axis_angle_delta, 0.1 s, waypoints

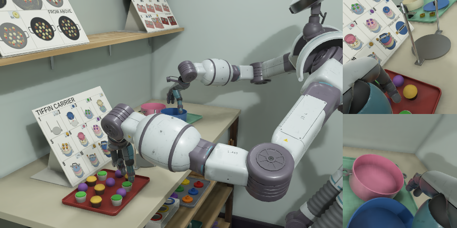R 741 -408 69, 1 1 -100, 52 -86 0, 119, tips 21 -37 138, 30 152 138, 6 152 139. L 713 409 66, -18 -6 -98, -69 72 9, 28, tips 21 -24 153, 22 -92 155, 8 -54 93. Base. Camera 289 1497 635, 23 -93 -29, -97 -24 1

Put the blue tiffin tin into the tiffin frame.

right position: 0.2 1.2 0.9; thumb: 0.0 0.0 0.0; index: 0.0 0.0 0.0; middle: 0.0 0.0 0.0
left position: 0.1 0.0 0.0; gripper: 2.8; thumb: 0.0 0.0 0.0; index: 0.0 0.1 0.0; middle: 0.0 0.0 0.0
